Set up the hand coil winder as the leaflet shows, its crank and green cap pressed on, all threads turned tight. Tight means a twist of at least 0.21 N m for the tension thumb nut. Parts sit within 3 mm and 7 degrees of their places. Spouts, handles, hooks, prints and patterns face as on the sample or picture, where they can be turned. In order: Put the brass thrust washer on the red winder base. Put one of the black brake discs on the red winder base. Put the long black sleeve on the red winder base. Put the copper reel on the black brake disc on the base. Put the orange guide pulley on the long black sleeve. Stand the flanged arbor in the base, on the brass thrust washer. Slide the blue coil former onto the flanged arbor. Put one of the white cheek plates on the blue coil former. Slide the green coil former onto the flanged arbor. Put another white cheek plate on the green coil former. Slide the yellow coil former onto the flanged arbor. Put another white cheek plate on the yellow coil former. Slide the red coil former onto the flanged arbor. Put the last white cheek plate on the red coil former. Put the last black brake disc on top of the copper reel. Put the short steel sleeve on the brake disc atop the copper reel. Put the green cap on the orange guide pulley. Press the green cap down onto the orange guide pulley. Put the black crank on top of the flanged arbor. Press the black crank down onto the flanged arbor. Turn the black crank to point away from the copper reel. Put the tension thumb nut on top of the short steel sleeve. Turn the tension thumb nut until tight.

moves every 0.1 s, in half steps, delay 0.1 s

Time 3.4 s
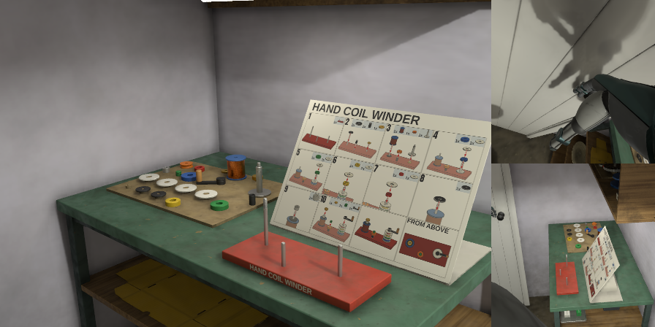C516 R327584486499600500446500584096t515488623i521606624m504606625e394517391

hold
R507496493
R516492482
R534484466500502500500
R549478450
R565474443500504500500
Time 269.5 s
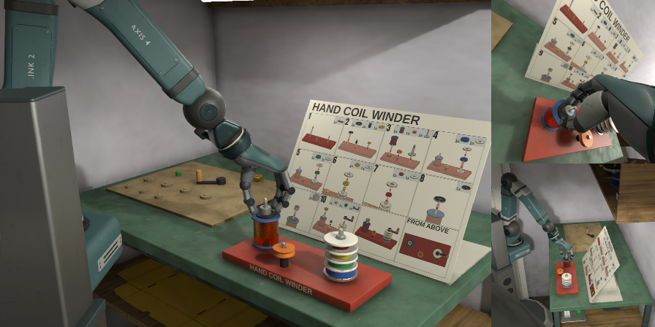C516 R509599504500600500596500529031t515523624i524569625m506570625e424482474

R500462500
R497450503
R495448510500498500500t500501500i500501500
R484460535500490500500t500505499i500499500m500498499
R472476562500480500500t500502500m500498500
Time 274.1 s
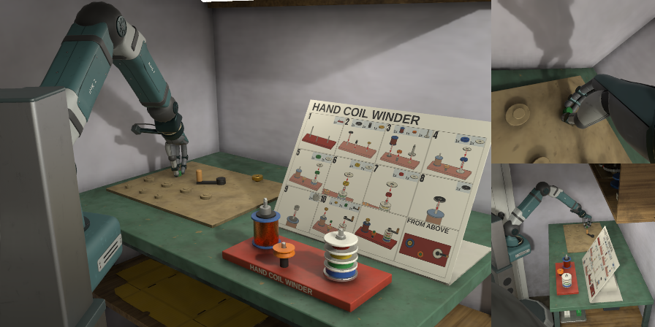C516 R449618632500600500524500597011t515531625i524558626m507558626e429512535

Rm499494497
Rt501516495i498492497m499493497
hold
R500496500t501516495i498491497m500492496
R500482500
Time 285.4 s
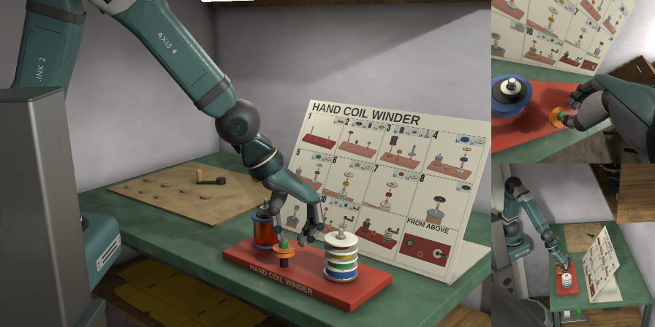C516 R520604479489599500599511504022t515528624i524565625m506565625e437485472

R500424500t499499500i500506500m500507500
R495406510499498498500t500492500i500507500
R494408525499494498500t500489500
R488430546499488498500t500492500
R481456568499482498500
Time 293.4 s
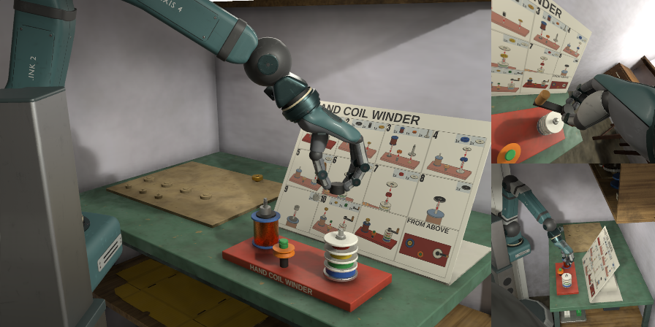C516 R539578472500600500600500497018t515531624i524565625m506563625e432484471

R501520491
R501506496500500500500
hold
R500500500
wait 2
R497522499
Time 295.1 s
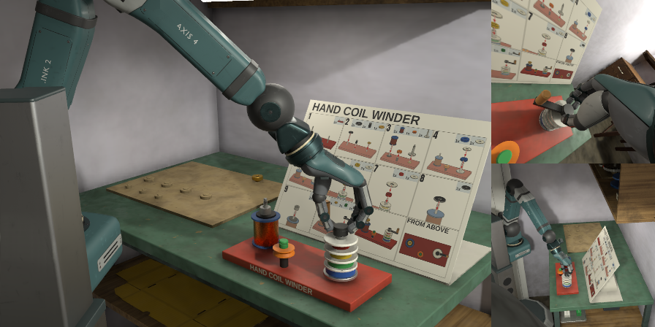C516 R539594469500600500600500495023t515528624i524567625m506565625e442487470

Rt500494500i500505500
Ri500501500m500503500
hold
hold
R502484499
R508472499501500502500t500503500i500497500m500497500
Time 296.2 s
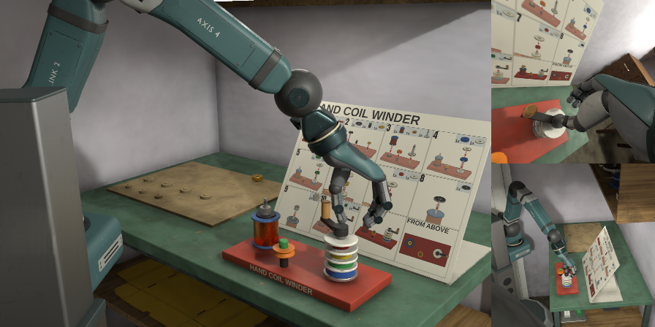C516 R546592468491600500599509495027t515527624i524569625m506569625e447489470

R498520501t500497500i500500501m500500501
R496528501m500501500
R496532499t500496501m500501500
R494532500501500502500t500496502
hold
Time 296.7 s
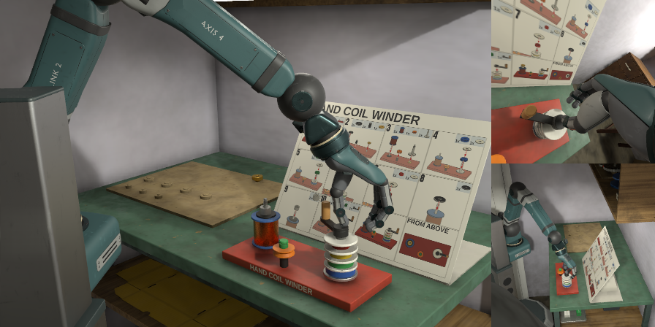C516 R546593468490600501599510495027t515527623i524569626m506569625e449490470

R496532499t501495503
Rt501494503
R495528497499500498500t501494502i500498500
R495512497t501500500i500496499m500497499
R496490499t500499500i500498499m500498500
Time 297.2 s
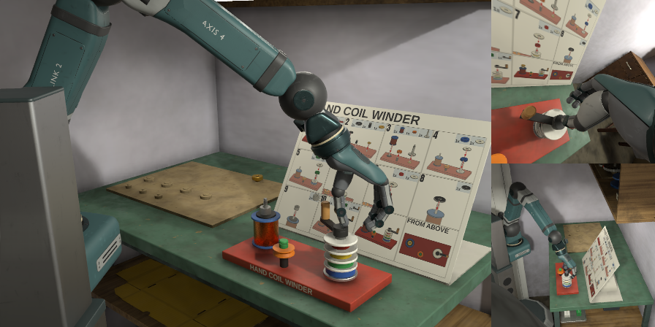C516 R546593468489599501599511494026t515528624i524568626m506569625e450490470

R496466501t500498501m500499500
R493448504499498496500i500501500
R483464518500496494500
R475486538499492492500
R464496555499488490500
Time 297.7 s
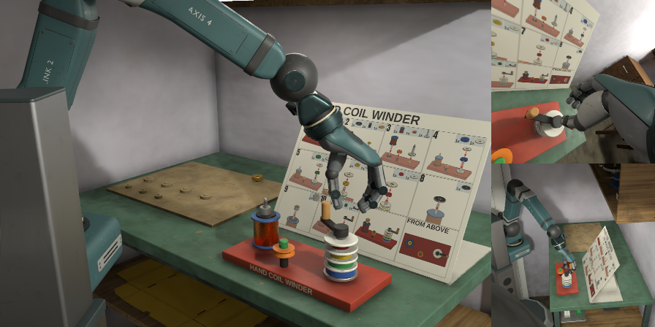C516 R543585471492600500600508497026t515526625i524567625m506567625e443487470

R457500561501486489500
R465506552501488491500
R478516535501492496500t500507499i500496500m500495500
R491526518
R498530507t500506500i500496500m500495500
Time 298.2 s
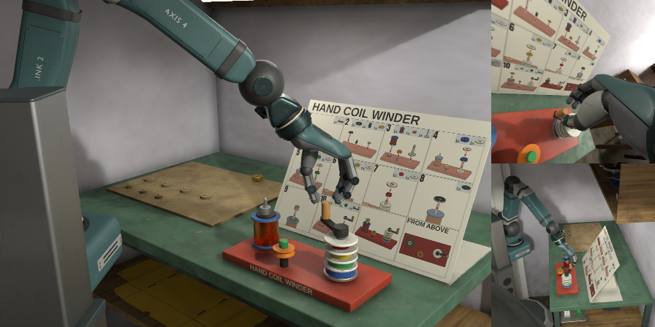C516 R535587483500600500600500507021t515529624i524565625m506565625e434484473

R499520503t500504500i500496500m500495500
Rt500503500i500496500m500495500
Rt500504500i500496500m500495500
Rt500499500i500496500m500499500
Rt500499500i500495500
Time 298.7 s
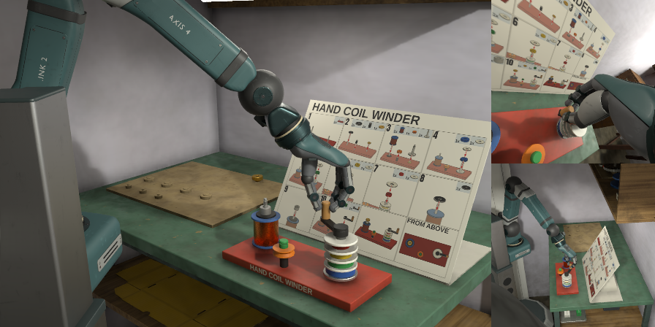C516 R535590484499600500600501507011t515534625i524560625m507559626e436485473

R503502501t500503499i499500500m500498499
R510502503t501509497i499499499m500496498
R520500504
R532500502t501509498i500498499
R542500499i500497499
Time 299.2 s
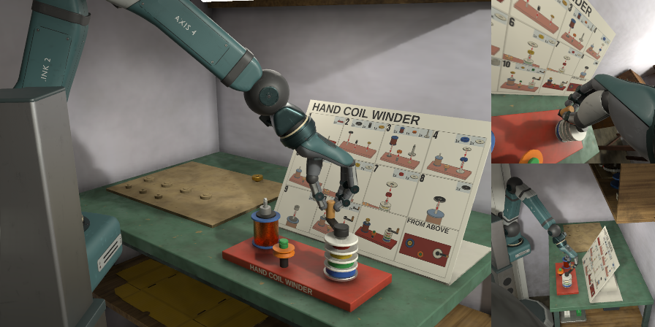C516 R538591484499600500600501507009t516535624i524559625m507558625e438485473

R544500493499502498500t499508498i499496499
R542500486499504498500t497508498m500496499
R539500478500506500500t495509497i499495498
R537500473500506500500t494510497i499494498
R531500468499506498500m500499500
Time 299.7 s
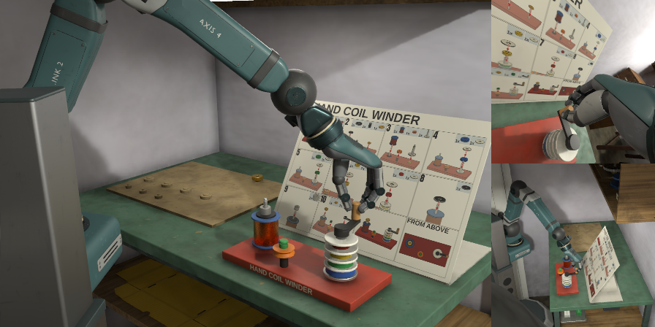C516 R550591480499600500600501503007t519535624i524560625m506555624e447489473

R526500464499508498500t494510496
R519500458499508498500
R512500456500508500500
R504498454500508500500
R495500453500508500500t499508498m500502501
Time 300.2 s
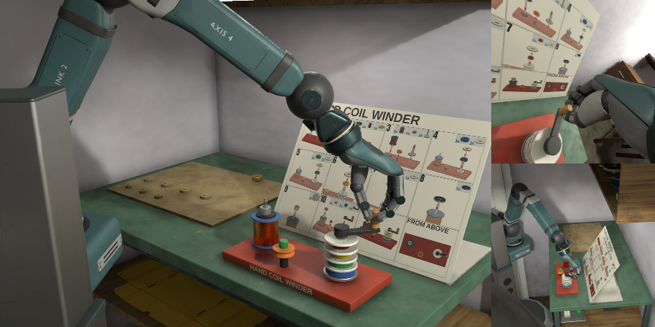C516 R555591470500600500600500496006t514536624i524560626m506554624e452491470

R489500455500508500500t500503500i500496499m500501500
R483500461500508500500
R482500470500506500500t502501500i499494498m500499499
R483502480500504500500t502503499
R488504489t503506498i499494498m500499499
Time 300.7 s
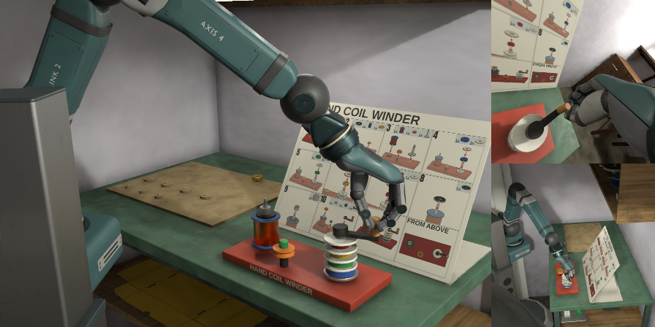C516 R552590459500600500599500488004t513539623i524561626m506555624e449490468

Rt502504499i499495499
R496502501t500501500i500498500
Rt499497501i500501500m500502501
Rt499495501i500503500m500504501
Rt500493500i500505499m500506500
Rt501489500i499509499m500511501
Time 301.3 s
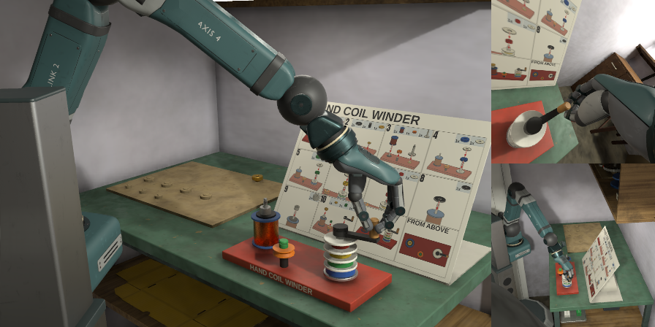C516 R551590458500600500599500488006t514538624i524564626m506556624e449489467

Rt501490500i499508499m500510501
Ri500503500
Ri500498500m500503500
Rm500502500
hold
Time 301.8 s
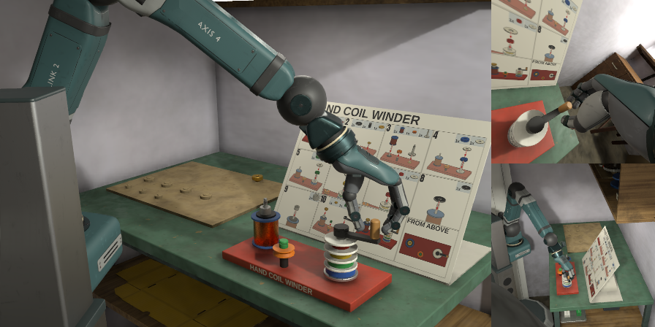C516 R551591459500600500599500488027t514527624i524571625m506567625e449489467

Ri500499500
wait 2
R500482500t501501500m500499500
R497466499t501505499i500498499m500497499
R495476497t501501500i500499500m500499500
R496500495500502500500t501504500i500498500m500498500
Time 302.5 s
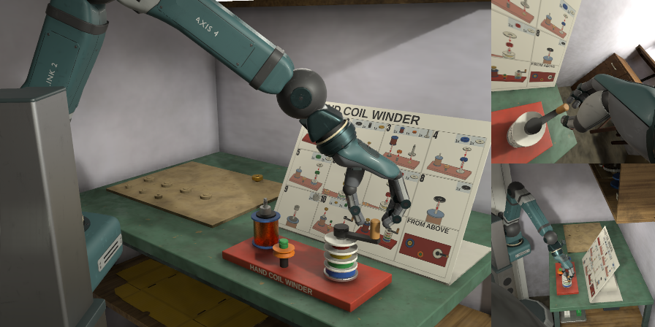C516 R551587459500600500599500488025t515527624i524568625m506568625e447489468

R499520496t500501501i500497501m500497501
R499528498i500496501m500496501
R498520501t500502500i500501500m500496500
Rt500503501m500495500
R498502501t500504500m500495500
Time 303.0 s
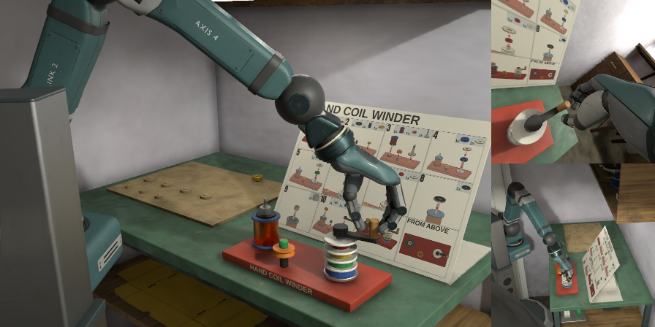C516 R550590458500600500599500487019t515530624i524566626m506563625e448489467

Rt500504500m500495500
Rt500505500m500495500
Rm500495500
R503500501t499504500m500495500
R503500503t499505500m500495500
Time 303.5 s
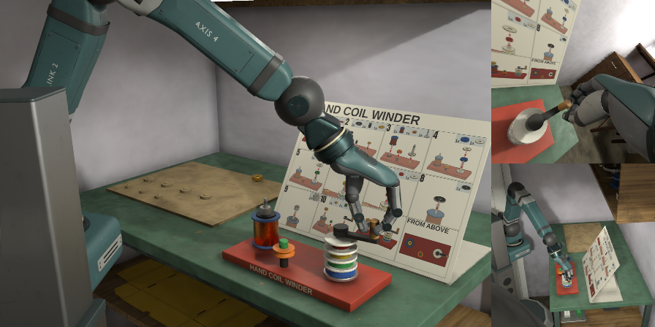C516 R550591458500600500599500487011t516536625i524568625m506556626e448489467

R503500503t500505500
Rt500494500i500496500m500510500
Rt500485500i500501500m500517500
Ri500501500
Ri500502500m500508500
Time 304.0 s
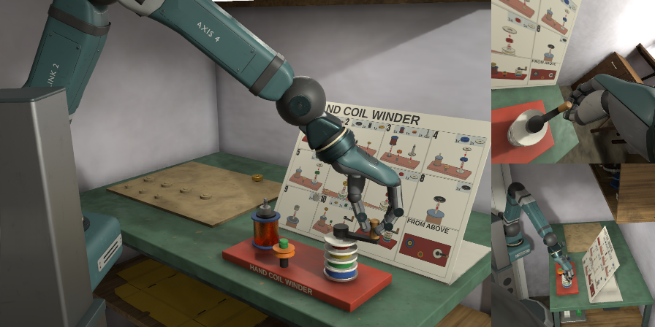C516 R551591458500600500599500487014t515534625i524567625m506560626e449489467

hold
hold
hold
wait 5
R500480500t500501500i500499500m500499500
R500466500
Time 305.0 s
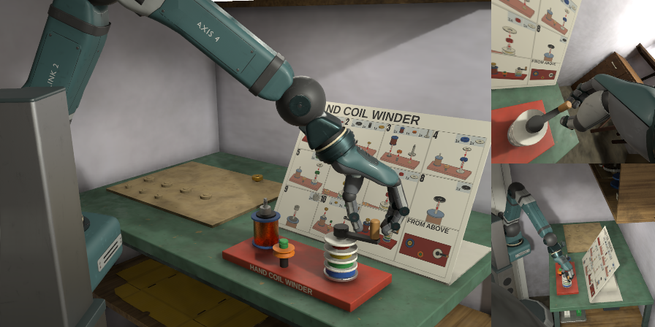C516 R551590458500600500599500487028t515525625i524568625m506568626e449489467

R495476497
R494498496t500506500i500495500m500494500
R497520497
R499530498t500506500i500495500m500494500
R498522501t500506500i499500500m500494500
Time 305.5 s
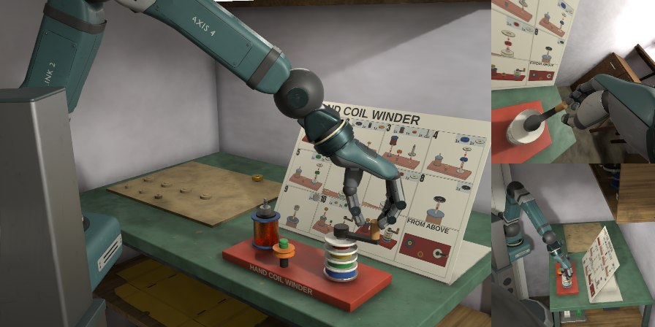C516 R550588458501600500599499487018t515531625i524564625m506562626e446488467

R494518502t500505500i500501500m500494500
Rt500505499i500501500m500494499
Rt500506499i501501500m500494499
Rt500505500i500502501m500495500
Rm500496500
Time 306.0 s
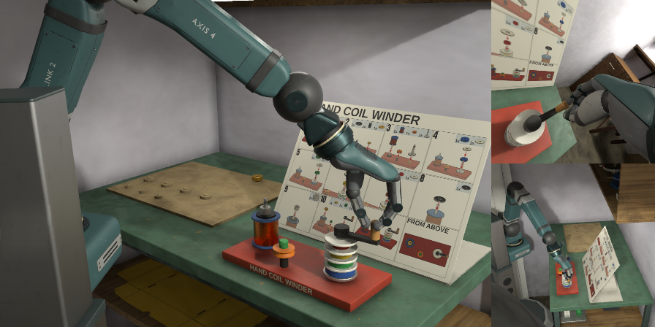C516 R550589458502600500599498487006t515538624i524565624m506553625e447489467

R499516503t500503500i500502501
R506506504t500501499i500499499
R504498505t500506498i500495499m500496499
Rt501508497i500495499m499496498
Rt500502499i500497500m500501499
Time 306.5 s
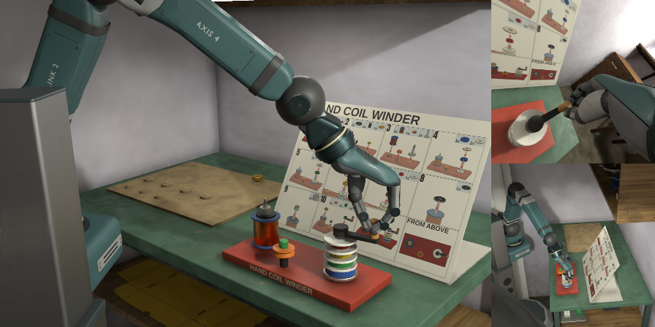C516 R551591459500600500599500487002t515541624i524566625m507550625e448489467

R500500500t500491500i500501500m500511500
Rt500484500i500503500m500517500
Rt500484501m500515501
Rt500490500i500502500
Rt500496500
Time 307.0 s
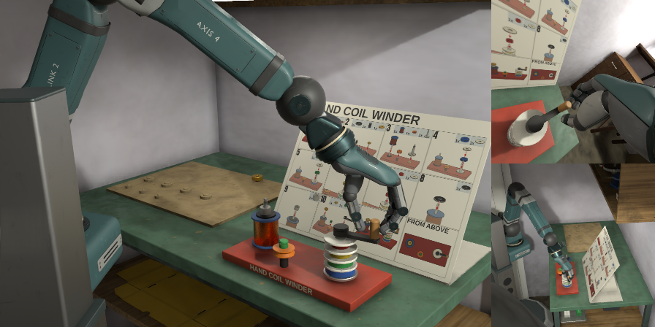C516 R551591458500600500599500487025t515527624i524568625m506566625e448489467

Rt500499500
hold
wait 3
R500482500t500501500i500499500
R500466500
R497476497
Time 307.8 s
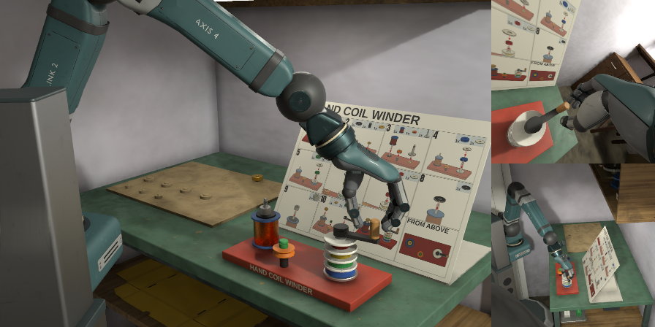C516 R551588458500600500599500487028t515525624i524568625m506568626e448489467

R494500496t500505500i500495500m500494500
R497520497
R499528498i500495500m500494500
R498522501t500504500i500501500m500494500
Rt500504500i500501500m500494500
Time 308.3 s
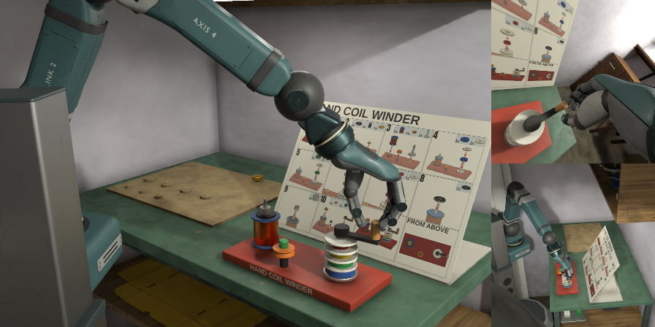C516 R550589457501600500599499487018t515530624i524565626m506562626e447489467

R498506501t500504500m500494499
Rt500504500i500499500m500494500
Rt500504500m500494500
R501500502t499504500
R503500503t499504500
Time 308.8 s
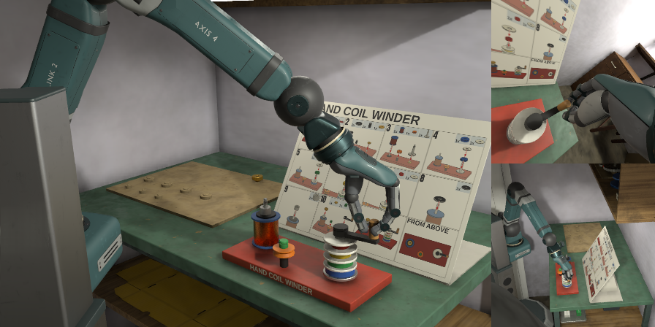C516 R550591458500600500599500487008t516536624i524567626m506552626e448489467

R504500505t500504500
R504500505500498500500t500504500
Rt500494500i500495500m500512500
Rt500485500i500502500m500518500
Ri500503499m500515500
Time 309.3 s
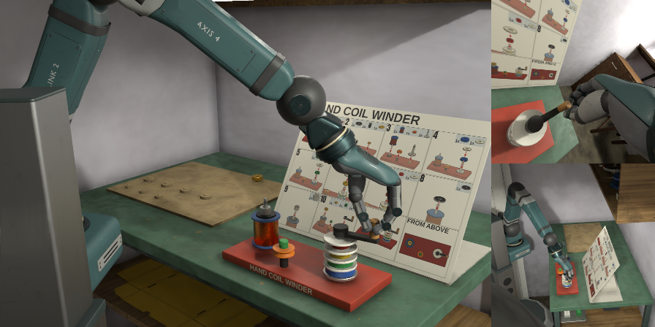C516 R551591458500600500599500488008t515538625i524565626m507557626e449489467

hold
hold
Rt500499500
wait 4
R504500505t500501500i500499501m500499500
R507500508500498500500
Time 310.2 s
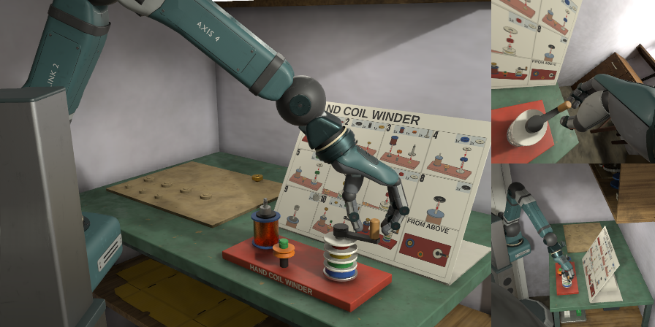C516 R551591458500600500599500488028t515525625i524569625m507568626e448489467

R508500510i500499500
R507500508500498500500
R504500505
hold
R501500502t500505500i500495500m500494500
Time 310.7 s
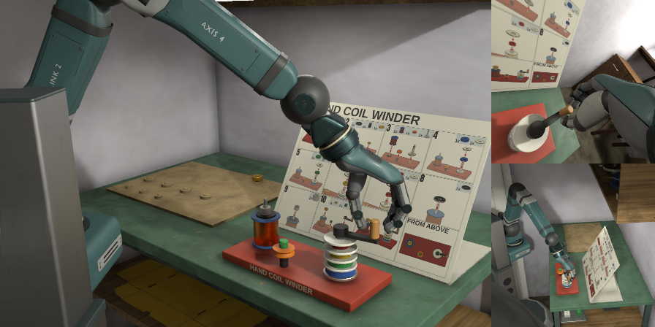C516 R552591460500600500599500489026t515526625i524568625m507567626e450490468

hold
Rt500505500i500495500m500494500
Rt500505500i500495500m500494500
Rt500505500i500495500m500494500
Rt500505500i500495500m500494500
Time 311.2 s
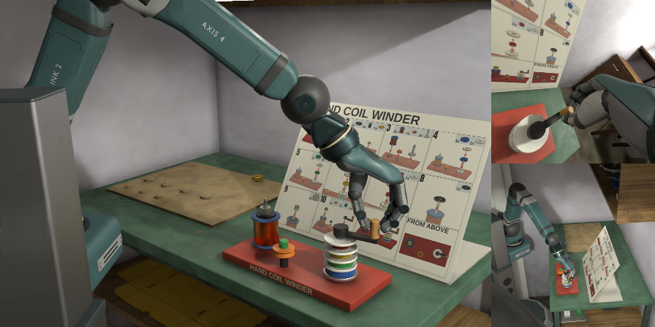C516 R553591461500600500599500490014t515532625i524562625m507560626e450490468

Rt500500499i500495500m500498499
Rt500503499i499499500m500498499
Rt501508498i499498499m500496498
Rt501512497i499497498m499495498
Rt501510497m499496498
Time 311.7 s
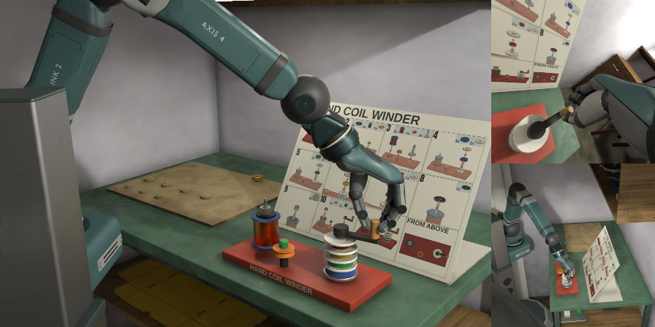C516 R552591461500600500599500490009t515533625i524558626m507556626e450490468

Rt501508498
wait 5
R496500495
R493500492500502500500
R492500490
R493500492500502500500
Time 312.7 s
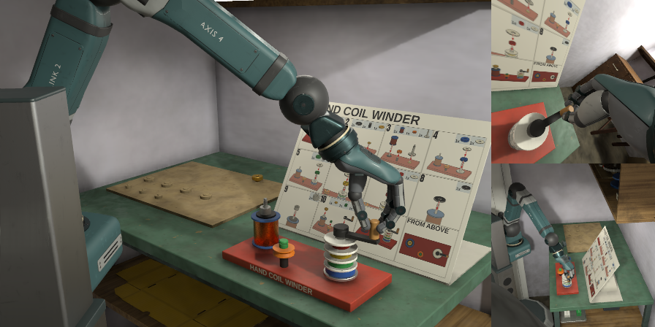C516 R552591460500600500599500489008t516534625i524558625m506556625e449490468

R496500495
Rt499506498i499497499m500497499
R499500498t500502500i500499500m500499500
Rt500499500i500501500m500501500
Rt500497500i500503500m500503500
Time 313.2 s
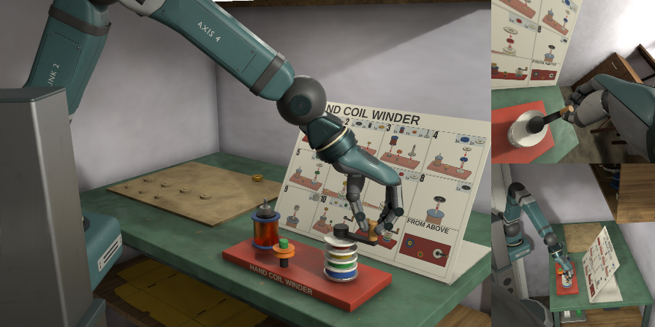C516 R551591459500600500599500488008t516534625i524559625m506556626e449489467

Rt500495500i500505500m500505500
Rt499490500i500510500m500512500
Rt499493500i500507500m500510500
Rt499496500i500504500
hold
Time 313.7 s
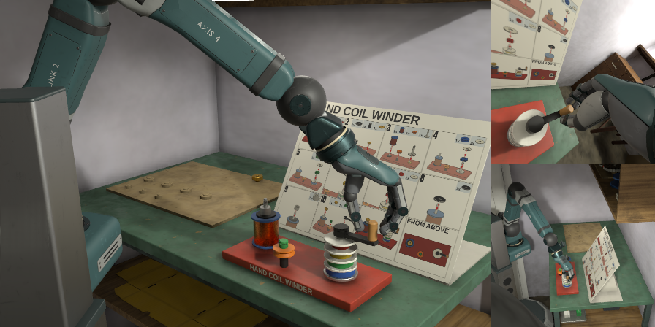C516 R551591459500600500599500488027t516525625i524568626m506567626e449489467

hold
Rt500501500
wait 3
R500486500
R500472500
R498468501
R500472500
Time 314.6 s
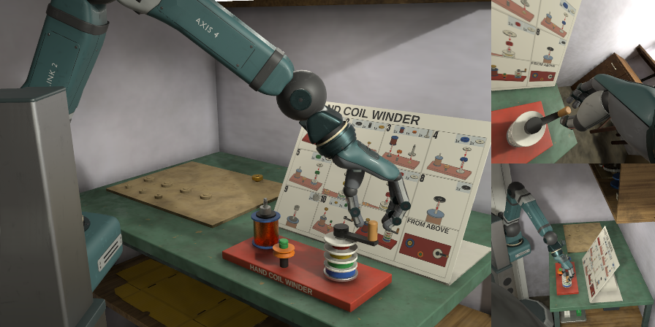C516 R551587459500600500599500488028t515525625i524569626m506569626e446488468

R500484500
hold
R500500500
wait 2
Rt500496500i499505501m500496497
Rt499485501i497517502m499483486
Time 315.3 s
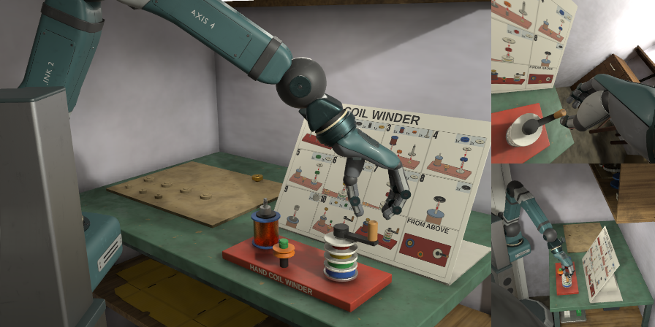C516 R551584459500600500599500488028t515525625i524569626m506569625e445488468

Rt499472500i496529500m499476469
Rt500468498i493530497m500481458
Rt501476497i494520496m501492466
Rm501498483
Ri498503499m501499494
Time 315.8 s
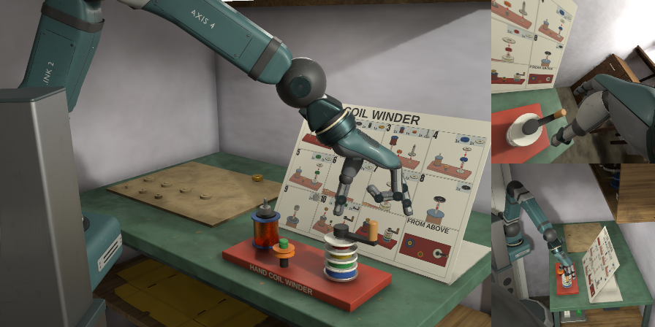C516 R551584459500600500599500488068t515491624i517604624m506544579e445488468

Rm500500496
Rm500501497
hold
R500496500t500510502i500494502
R499482503t500517502i500488502
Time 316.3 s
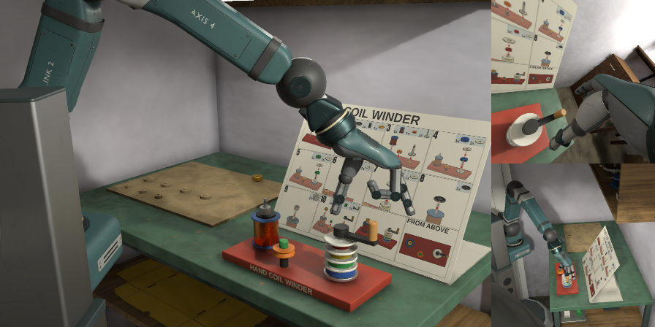C516 R551584459500600500599500488071t515488623i515606624m506544574e445488468

R496468506
R486458515500498500500t500511500i500488500
R474456528500494500500t500509499i500490499
R457474546500490500500t500510500i500490500
R443496563501488502500t500511500i500488500
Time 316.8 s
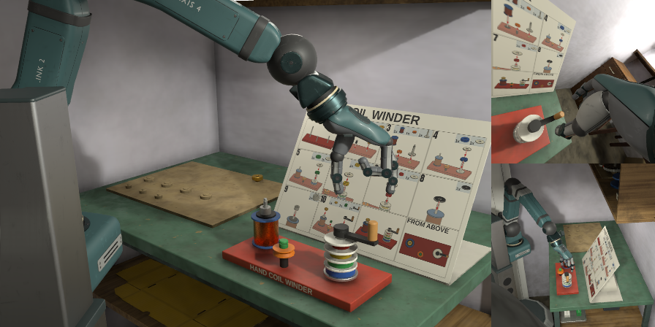C516 R547575463500600500600500491041t515509624i515587625m506544574e439486469

R437510576501484502500t500501500i500498500
R437516582500482500500t500504499i500495499m500500499
R438516584500480500500t500502500i500495500m500499500
R439516588501478502500i500495500m500500501
R443516593501476502500t500499500i500499500m500500501
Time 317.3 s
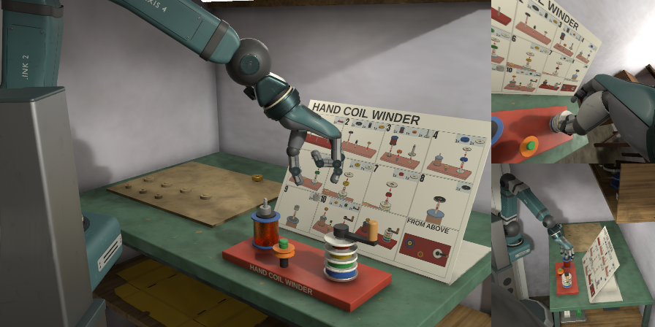C516 R529578484500600500600500508028t515517624i515577625m506543574e425483472

R446516596500476500500t500505499i500496499m500500499
R449518598502474499500t499500500i499500500m500500499
R451518599501474502500t500504500i500496500
R454518602501472502500t500499500i500502500m500500501
R457518605503472501500t500504500i500497500m501500500
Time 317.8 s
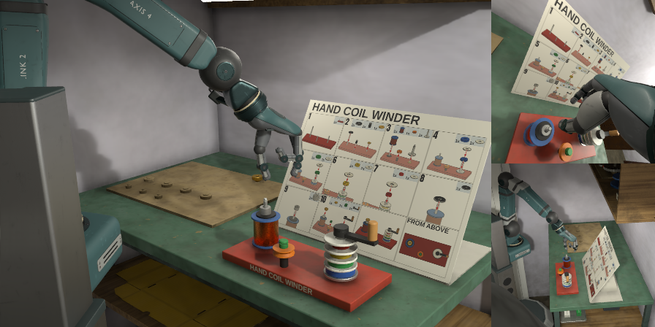C516 R515582508500600499595500532025t515519624i515574625m506543574e419482473

R460518606503472501500t500499500i500501500m500500501
R465516609503472501500
R469516610503474501500
R472518611502474499500
R475518612502476499500
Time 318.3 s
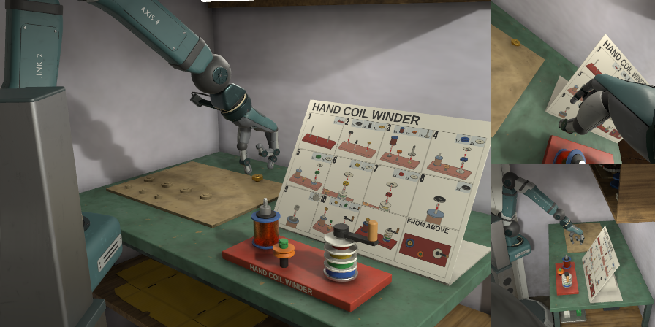C516 R506587535500600499584500555025t515519624i515575625m506543575e423483477

R478518611501478502500
R483518611501478502500
R487518612502480499500
R491518611502482499500
R495518611502484499500
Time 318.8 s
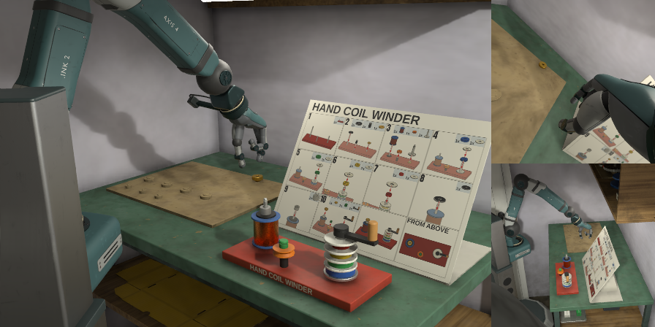C516 R502592564500600499571501571025t515519624i515575625m506543575e433486490

R500518612502486499500
R504516611502488499500
R506516610502488499500
R509518609502490499500
R514520603502492499500
